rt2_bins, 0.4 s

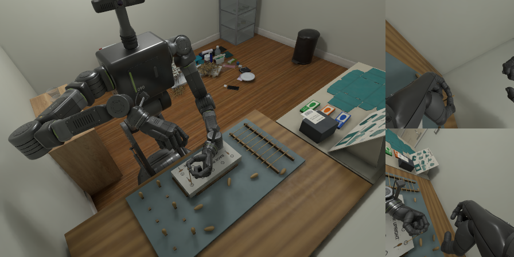R 490 -121 297, 33 5 -94, 74 61 29, 19, tips 16 23 106, 17 70 107, 6 44 74, -10 40 66, -21 39 59. L 504 -104 158, -13 -97 20, -99 14 3, 0, tips 18 -39 106, 19 -52 108, 7 -45 64, -10 -42 57, -22 -41 52. Base. Camera 929 -308 878, -59 35 -72, 60 80 -10

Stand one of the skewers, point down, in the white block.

0 128 128 128 128 128 128 203 128 128 128 128 128 128 128 128 128 128 128 128 128 128 128 129 130 128 128 128 128 255 127 133 130 127 124 130 128 128 128 128 128 128 128 128 128 128 128 128
